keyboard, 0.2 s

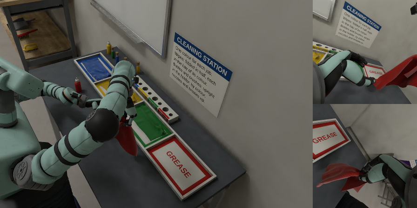R -73 749 692, -29 96 4, 54 20 -82, 2, tips 12 32 105, 18 44 106, 3 49 105. L -175 859 836, 64 28 -71, -74 0 -67, 44, tips 13 -11 104, 18 -67 105, 3 -68 105. Base. Camera 1066, 5 68 73, 100 -7 0

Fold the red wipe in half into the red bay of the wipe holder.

R> a1 f1 w2 i2 e8 l1 x2 L> d1 r4
